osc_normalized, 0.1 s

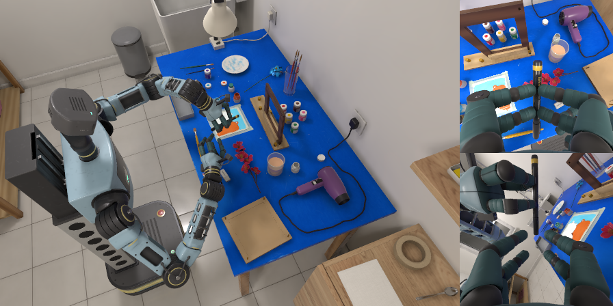R 473 -17 193, 34 94 -1, 53 -20 -82, 24, tips 19 -20 131, 19 20 131, -19 20 131, -19 -20 131. L 559 12 230, 53 -19 -82, -34 -94 0, 1, tips 19 9 107, 19 -8 107, -19 -8 108, -19 9 107. Base. Camera 304 -738 1185, 18 53 -83, 93 -38 -5

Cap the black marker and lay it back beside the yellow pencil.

[0.017, -0.091, 0.001, -0.110, 0.001, -0.036, 0.57, 0.000, 0.000, 0.000, 0.000, 0.000, 0.000, 0.000, 0.000, 0.000, 0.000, 0.000, 0.000, 0.000, 0.000, 0.000, 0.000, 0.000, 0.000, 1.00, 0.000, 0.000, 0.000, 0.000, 0.000, 0.000, 0.000, 0.000, 0.000, 0.000, 0.000, 0.000, 0.000, 0.000, 0.000]
